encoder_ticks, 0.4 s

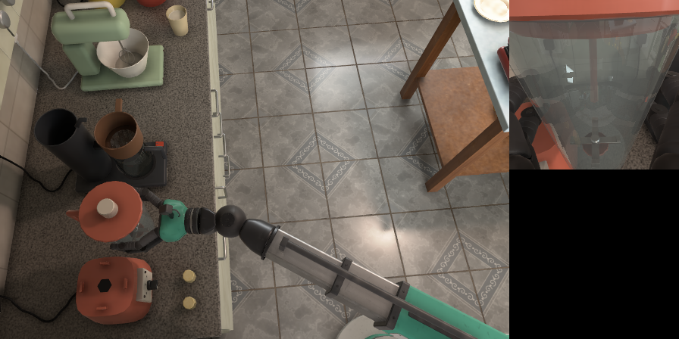R joints -57 97 132 79 -27 10, 466 838 244, 12 99 -9, 99 -12 0, 109, tips 18 -64 147, 18 61 147, -18 58 147, -18 -59 147. Torso joints 836. Camera 206 549 1095, 39 -2 -92, -8 -100 -1
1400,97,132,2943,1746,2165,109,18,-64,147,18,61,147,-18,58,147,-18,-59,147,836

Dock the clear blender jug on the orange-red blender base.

1326,99,134,2909,1817,2203,94,18,-40,149,18,26,147,-18,25,146,-18,-25,147,836
